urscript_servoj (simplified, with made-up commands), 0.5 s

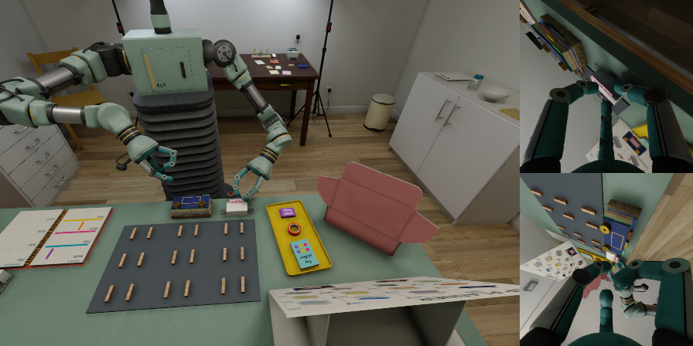R joints 86 40 -100 126 60 -58 -30, 496 -29 131, 47 53 -71, -82 56 -12, 10, tips 0 0 147, 16 10 109, -17 10 108. L joints 16 34 -9 104 93 -79 -15, 532 199 36, 49 -67 -56, -33 45 -83, 28, tips 0 22 147, 19 -11 146, -19 -11 146. Torso joints 352. Base. Camera 1114 117 627, -75 18 -64, 23 97 1
right: servoj([1.4991, 0.6916, -1.7459, 2.1948, 1.0432, -1.0064, -0.5290])
right: rq_move(238)
right: set_thumb([0.000, 0.000, 0.147])
right: set_index([0.016, 0.010, 0.109])
right: set_middle([-0.017, 0.010, 0.108])
left: servoj([0.2810, 0.5869, -0.1570, 1.8226, 1.6303, -1.3740, -0.2679])
left: rq_move(205)
left: set_thumb([0.000, 0.022, 0.147])
left: set_index([0.019, -0.011, 0.146])
left: set_middle([-0.019, -0.011, 0.146])
set_torso([0.352])
set_base([0.000, 0.000, 0.0000])

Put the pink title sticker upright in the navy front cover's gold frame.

right: servoj([1.4984, 0.6924, -1.7453, 2.1958, 1.0416, -1.0059, -0.5286])
right: set_index([0.016, 0.009, 0.109])
left: servoj([0.3160, 0.5669, -0.1792, 1.7908, 1.6134, -1.3745, -0.2670])
